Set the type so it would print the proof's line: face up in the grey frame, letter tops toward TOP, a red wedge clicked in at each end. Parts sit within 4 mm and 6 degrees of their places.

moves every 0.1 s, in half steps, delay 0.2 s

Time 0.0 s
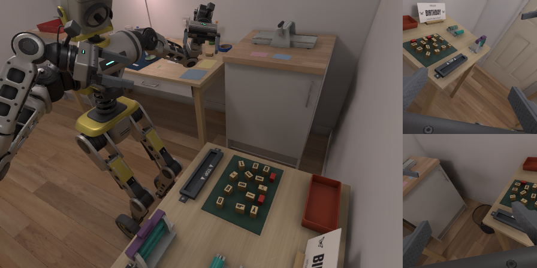C540 R444562398583546531527515405110e364586341 L489576469490536407402479503110e470615554

hold
B501500496
B503500486
B506500473
B510500460
R499500497 L501500498 B513499448
B515499439
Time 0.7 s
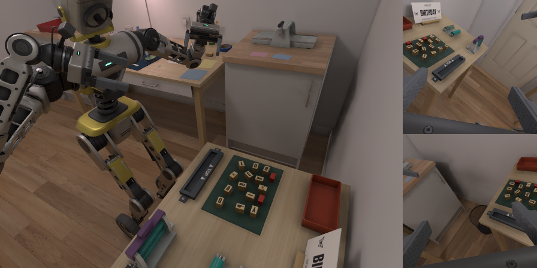C540 R439562391586546523518515403110e357586341 L491576458481536409403479512110e478615546

L499500497 B516499432
B517499427
B517499425
B517499426
B517499429
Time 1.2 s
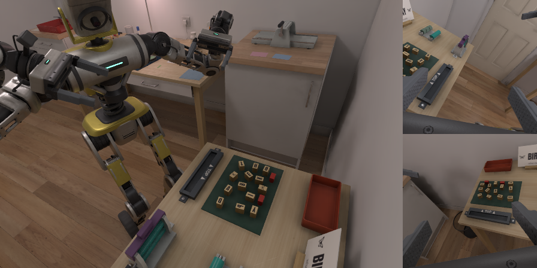C540 R426562376589546502494515401110e332586348 L492576428460536416409479535110e502615515

L500500500 B516499435
B513499444
B510499454
B508500466
B505500479
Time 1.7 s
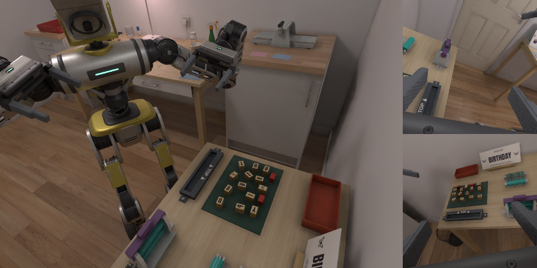C540 R409562364586546481471515406110e312586359 L486576399441536428420479556110e516615482

R502500501 L502500501
R501500503 L501498503
hold
L502500501
hold
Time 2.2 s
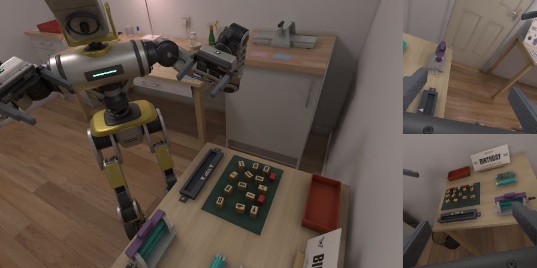C540 R407562364586546479468515406110e310586361 L485576396439536429421479557110e517615477

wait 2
L499502497
L498504495504498500500e502496494
L496508490510496498500e507494488
L496514485514496497500e512490483
L495520481517494496500e512488481
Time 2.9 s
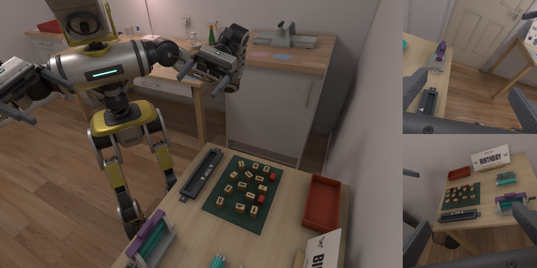C540 R407562364586546479468515406110e310586361 L485576396440538430420478556110e518614476

L495522476519490495500e514484478
L494526473522488494500e516480472
L497528471525484493500e517476470
L502530470525480491500e519472471
L505532472526476489500e519468471
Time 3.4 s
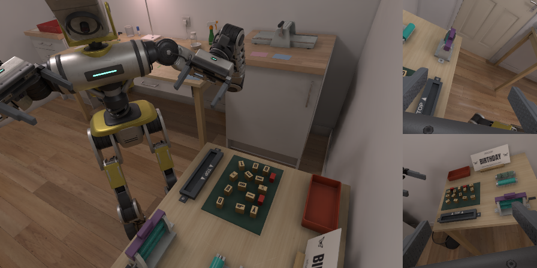C540 R407562364586546479468515406110e310586361 L483582389447553433415472545110e522609469

L512532472525470487500e519464471
L520528474524466484500e518460473
L528526475520462483500e517458477
L535524478516458483500e515458480
L538518482513456484500e514458482
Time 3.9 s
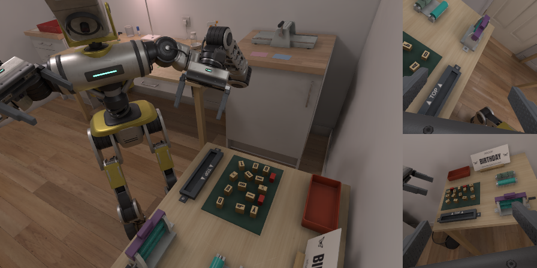C540 R407562363586546479468515406110e310586361 L487590382473573437404476514110e527599462

L545512487509456484500e512458488
L548508490505456483500e511458494
L548504494501456483500e509462495
L549498497497458486500e507466499
L546496498495462487500e504466500
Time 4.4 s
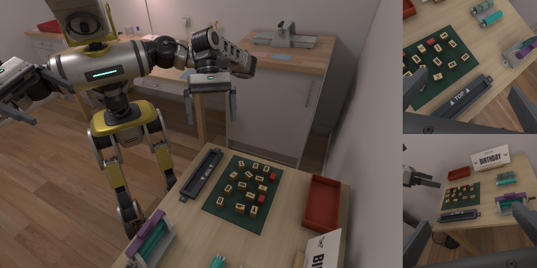C540 R407562364586546479468515406110e310586361 L498594377511580441405491472110e530588459

L543494501495466487500e506470502
L538492503494470489500e504476502
L533492505493474491500e503482503
L526494505492480492500e499484502
L518496503495486496500e502490505
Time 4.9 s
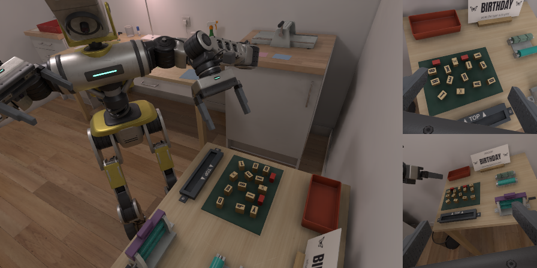C540 R407562363586546479468515406110e310586361 L510593378539574445418499442110e531581459

L511496500497492497500e502496501
L504498500e500496500
Le500498500
hold
hold
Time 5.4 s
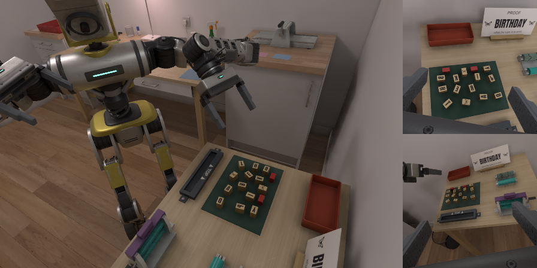C540 R407562363586546479468515406110e309586361 L514591378546570446424500435110e531579460

L499502497502500501460
L498512495502498501460
L498550490502498501460
L495590487501496503460
L495610487501496503461
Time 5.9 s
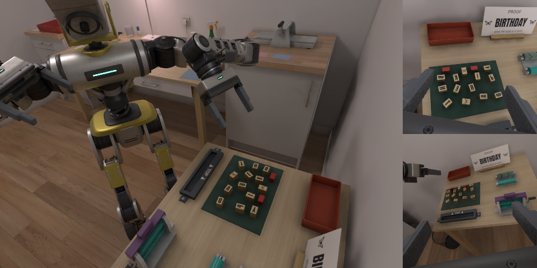C540 R407562363586546479468515406110e310586361 L513596377546571448425500434070e531581459

L493612486502496501500
L495612487502496501500
L495610487501496503500
L496604490
L496592494502498501500
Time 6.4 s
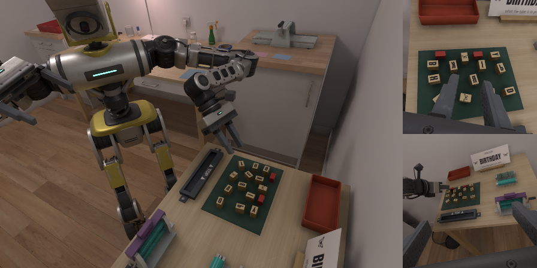C540 R407562363586546479468515406110e310586361 L512623373547573450427500431031e529592458

L497556497e496514494
Le501500498
hold
hold
L500514500
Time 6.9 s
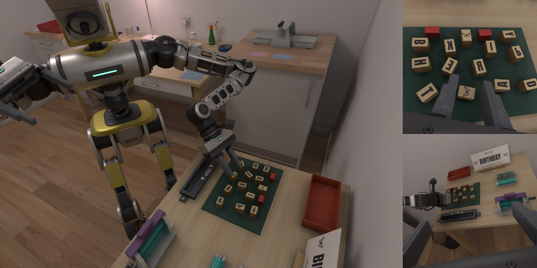C540 R407562364586546479468515406110e310586361 L511639372547574451428500430031e528596457

L499526502500502500500
L499526502
L502518501
L500512500
hold
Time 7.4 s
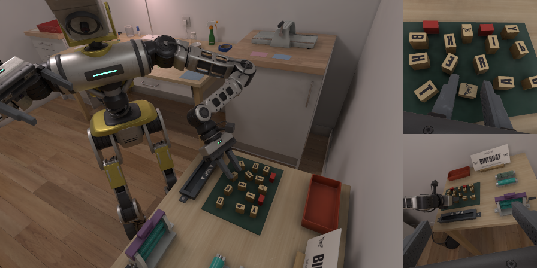C540 R407562364586546479468515406110e310586361 L511644372547574451428500431031e527598458

hold
L500498500500500500469
hold
hold
hold
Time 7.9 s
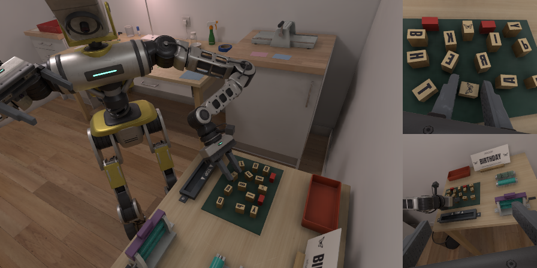C540 R407562364586546479468515406110e310586361 L511644372547574451428500431023e527598458

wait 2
L500474500
L498450499500502500500
L486450496501512498500
L473466493501526498500
L455480489503546497500
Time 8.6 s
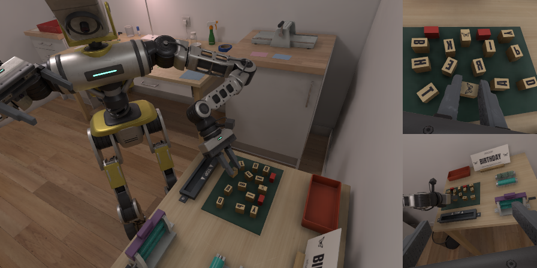C540 R407562364586546479468515406110e310586361 L510637372545573450425501434023e528595458

L441490486504560495500
L432498486502568494500
L430500485501570494500
L429500487501572494500e503482508
L429500487501572494500e504484502
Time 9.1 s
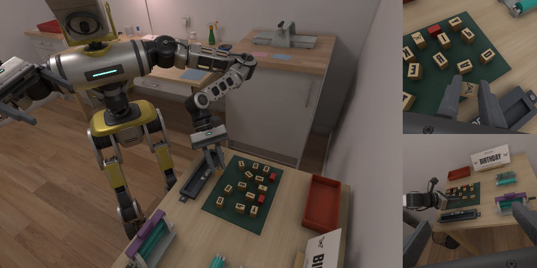C540 R407562364586546479468515406110e310586361 L494634368517573434402506482023e529592462

L431502488499570493500e502488494
L435504490499564493500
L447510491498552495500
L464516493497538497500
L481512498498520499500
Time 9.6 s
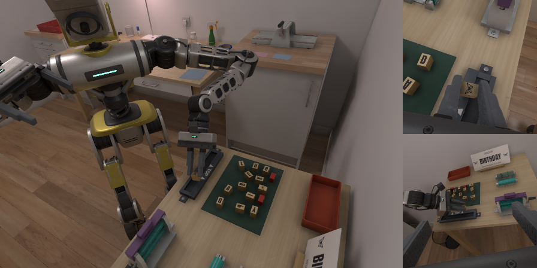C540 R407562364586546479468515406110e310586361 L477635365481573434409513540023e530590460

hold
hold
hold
L497514501
L495526502
L497524501
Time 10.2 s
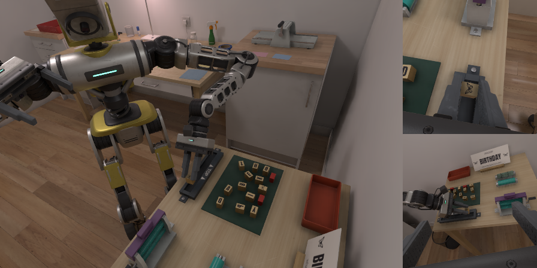C540 R407562364586546479468515406110e310586361 L475637365476573436413514548023e529591459

L499514502
L497508501
L497504501502500501500
L500506500506500511500
L503508499511500520500
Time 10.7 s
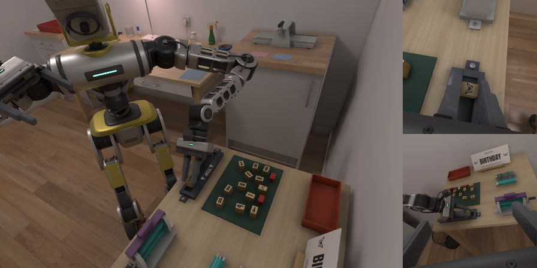C540 R407562364586546479468515406110e310586361 L474641366476573436413514548023e529592459

L503510499510500517500
L501510498505500509500
hold
L500502500
hold
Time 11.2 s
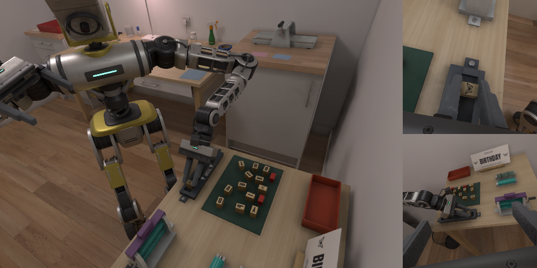C540 R407562363586546479468515406110e310586361 L474644365467574441413500549023e529592459

hold
L500500500500500500510
L500500500500500500508
hold
hold
L500492500
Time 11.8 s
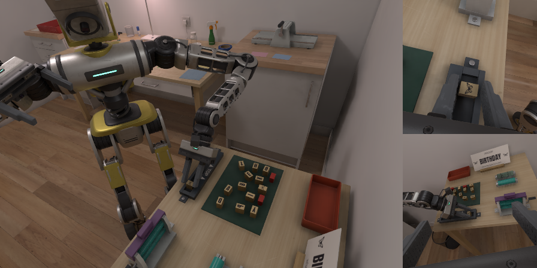C540 R407562364586546479468515406110e310586361 L474644365467574441413500549031e529592459

L500476500
L513464501500492500500
L535464504499476502500
L565472510499456502500
L593484516500434500500
L614494518500420500500
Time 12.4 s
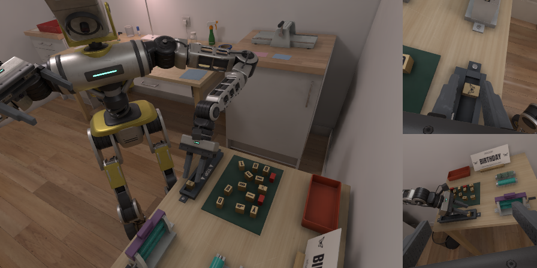C540 R407562363586546479468515406110e310586361 L479637366474573437407500537031e530588464

L621498521498416499500
L623498522498414499500e498496510
L621500521498412499500e501500494
L621502523499414497500
L618506524501416498500
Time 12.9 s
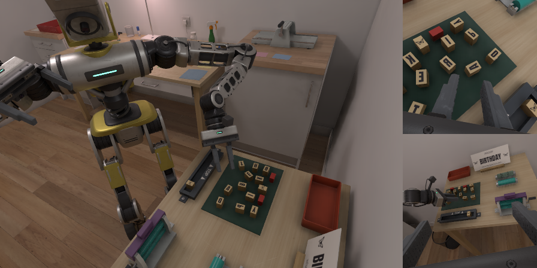C540 R407562364586546479468515406110e310586361 L510635371524572436407500464031e530586470

L602514522500426500500
L575524517500444500500
L545524511501464498500
L520512504
hold
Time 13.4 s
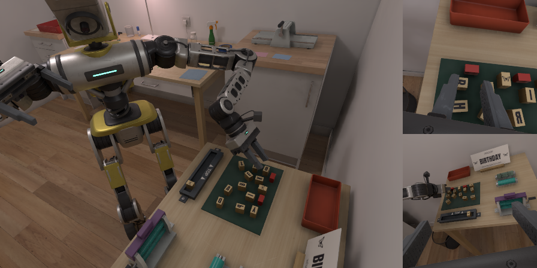C540 R407562363586546479468515406110e310586361 L537638377559572463447500415031e529591464

hold
hold
L500514500
L502526501
L502526501
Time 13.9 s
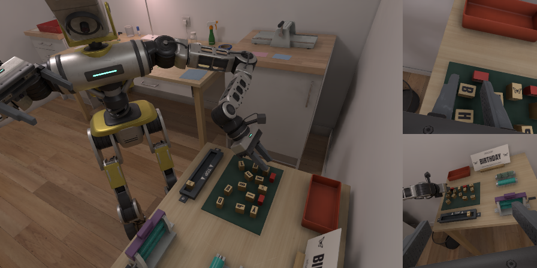C540 R407562364586546479468515406110e310586361 L538640377561572465450500413031e529592464

L500518500
L498510499
hold
L500500500
L500500500500500500469
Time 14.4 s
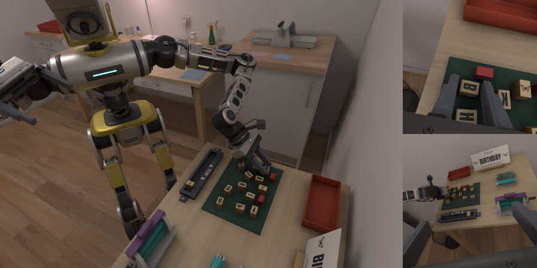C540 R407562363586546479468515406110e310586361 L538644377560572465450500413031e529593463

hold
hold
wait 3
L500474500
L496450500500504500500
L479450498500516500500
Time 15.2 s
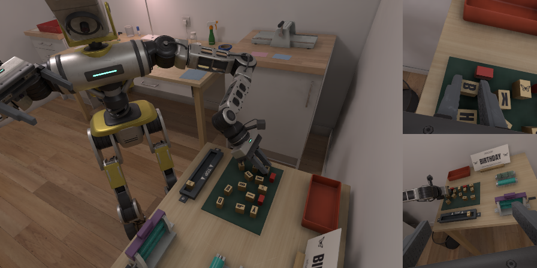C540 R407562364586546479468515406110e310586361 L538644377560572465450500413023e529593464

L455466494503534499500
L425482487503556497500
L400492485504572495500
L386498486504582495500
L383498485502586494500e501480522
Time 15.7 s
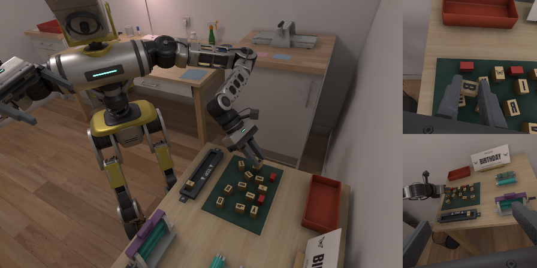C540 R407562364586546479468515406110e310586361 L523634375545571446421504439023e530588469

L383500485502586494500e502486512
L384500487501586494500e501492503
L383502489501584494500
L389504490499580493500
L413512491498564495500
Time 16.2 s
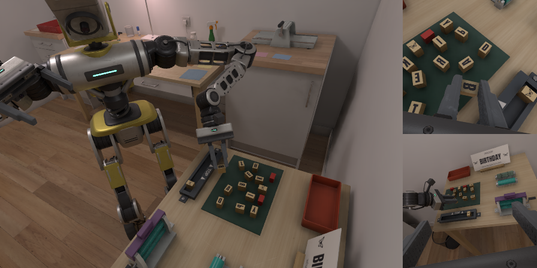C540 R407562364586546479468515406110e310586361 L494634372503571430401510507023e530585471

L440516494499546497500
L468512497498524499500
hold
hold
hold
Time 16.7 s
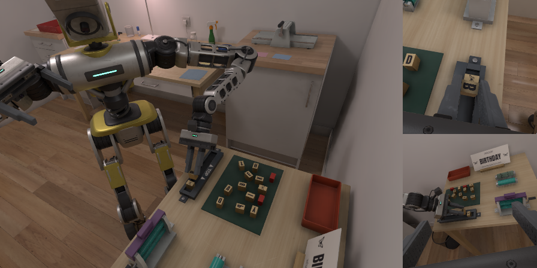C540 R407562363586546479468515406110e310586361 L476637370475571434413514548023e530588466

hold
hold
L500512500
L500524500
L501524498500502500500
L500516500
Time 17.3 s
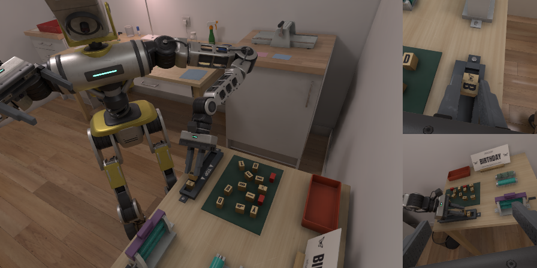C540 R407562364586546479468515406110e310586361 L477639370475571434413514548023e530589466

L497508501
L496504500502500501500
L498506499508500512500
L503508497513500521500
L502510496510498517500
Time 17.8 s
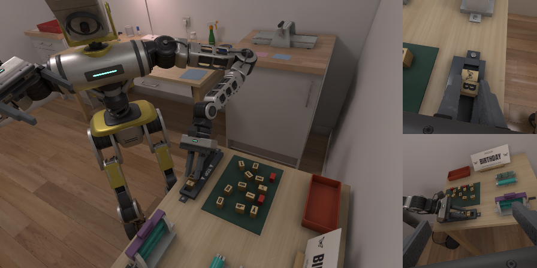C540 R407562364586546479468515406110e310586361 L476642370472572436413510549023e530589466

L500510496503498508500
L501508498501500503500
hold
hold
hold
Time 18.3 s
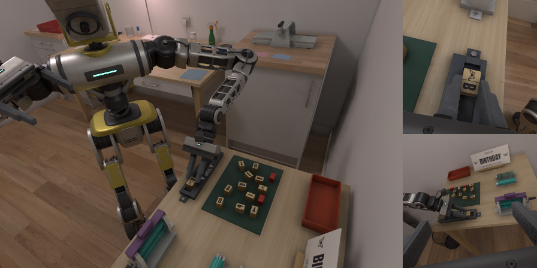C540 R407562364586546479468515406110e310586361 L477644369466572439413500549023e530590465

hold
L500500500500500500510
L500500500500500500508
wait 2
L500490500
L500474500
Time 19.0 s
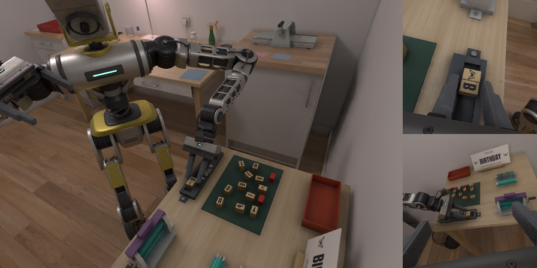C540 R407562364586546479468515406110e310586361 L477644369466572439413500549031e530590465

L510464496501500503497
L524462489502500505500
L545470482505500509500
L565484475505500513500
L581494469506500516500
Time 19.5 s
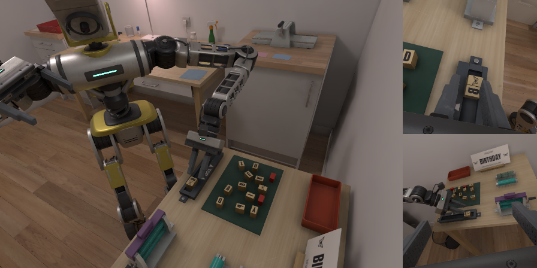C540 R407562364586546479468515406110e310586361 L482636367464572441413496549028e530586466

L585498469508502517500
L583500468507502518500
L583500468507500518500e499508462
L585502469508500517500
L583502468508500517500
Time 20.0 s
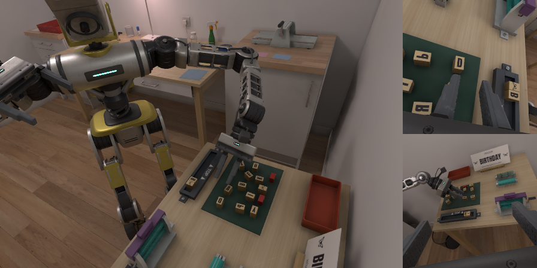C540 R407562364586546478468515406110e310586361 L507635358451569447415477548028e530587460

L573508472507500514500
L557516479505500509500
L534516486504498506500
L515508496
hold
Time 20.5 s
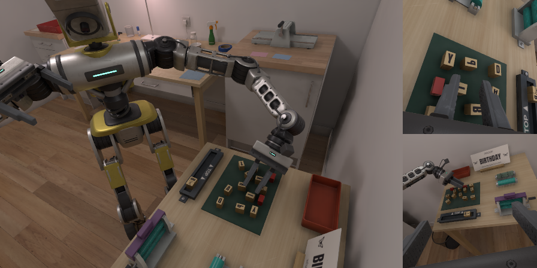C540 R407562363586546479468515406110e310586361 L521638353444566450419466547028e528591447

hold
hold
L497504497506500511500
L493508495512500523500
L493512495508500517500
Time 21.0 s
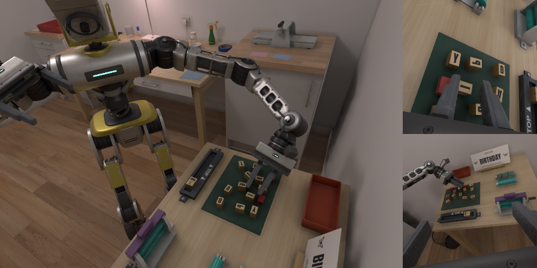C540 R407562364586546479468515406110e310586361 L521638352442565451420462546028e527592446

L498510499
L502506501
L503504497
L503504497
L505502498500500496500
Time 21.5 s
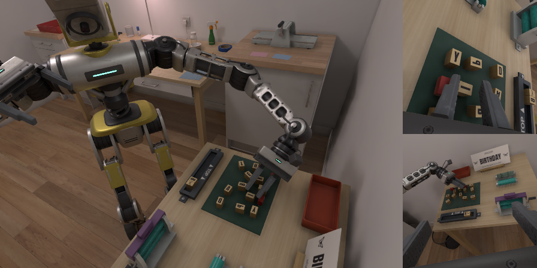C540 R407562364586546479468515406110e310586361 L521640352437562454423455545028e526594442

L502508501489500476500
L494512504476500455500
L491514507474500454500
L496512505479500463500
L499514502485500474500
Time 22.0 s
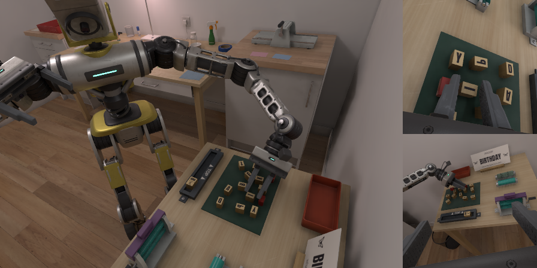C540 R407562364586546479468515406110e310586361 L520642352454569445415482549027e528592452

L499514502491500481472
L499512502496500490500
L502510501
hold
hold
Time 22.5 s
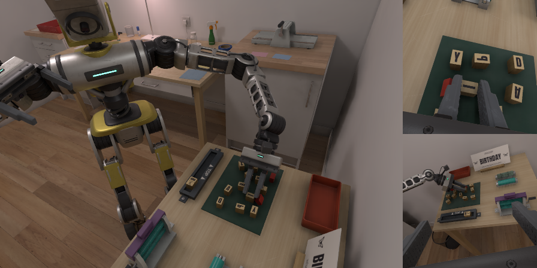C540 R407562364586546479468515406110e310586361 L520643352465570438413501550022e529591457

hold
L502506501
L502502501502500501510
L502500501502500501505
L500498500
L501484498
L501470498
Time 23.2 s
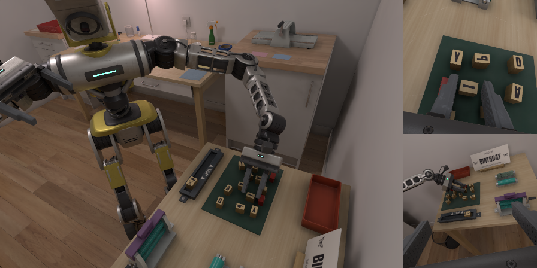C540 R407562363586546479468515406110e310586361 L520643352465570438413500550027e529591457

L500474500
L500490500
hold
hold
L498508499500500500503
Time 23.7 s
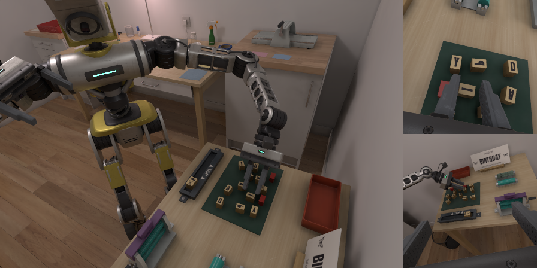C540 R407562364586546479468515406110e310586361 L520639352464570438413500550027e530589457

L497518501
L497524501
L498522499
L500516500
L500512500
